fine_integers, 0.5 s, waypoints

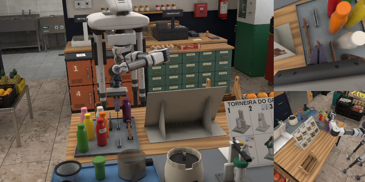R 793 -135 128, 50 -7 -87, -13 -99 0, 3. Base. Camera 2371 -331 776, -93 18 -33, 21 98 -4
79275,-13469,12777,29902,-1975,8030,299,0,0,0

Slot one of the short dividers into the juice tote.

78693,-9010,22075,29938,-1923,8080,0,-22,6,0
